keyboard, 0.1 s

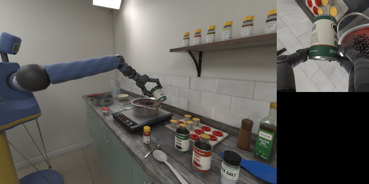R 129 194 921, 78 58 24, -63 68 38, 63, tips 0 -42 176, 15 45 178, -15 41 178. Base. Camera 468, -1 22 98, 100 3 0

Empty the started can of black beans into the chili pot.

> a2 r1 s26 i6 e4 j1 x15
